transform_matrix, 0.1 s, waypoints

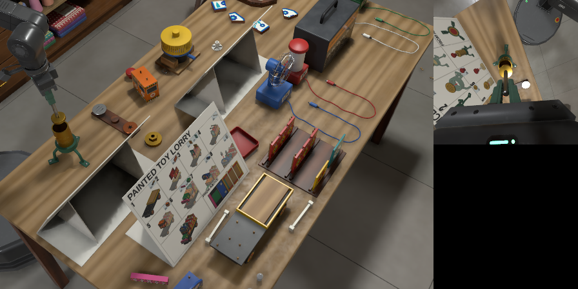R 479 -187 292, 1 1 -100, -49 87 0, 12. Base. Camera 886 -1203 1379, 6 59 -80, 100 -9 0
matrix: -0.869 -0.495 0.009 0.479 -0.495 0.869 0.008 -0.187 -0.012 0.003 -1.000 0.292; gripper: 0.012
base: 0.000 0.000 0.000

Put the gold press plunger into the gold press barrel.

matrix: -0.839 -0.544 0.002 0.475 -0.544 0.839 0.005 -0.192 -0.004 0.003 -1.000 0.272; gripper: 0.000
base: 0.000 0.001 0.000
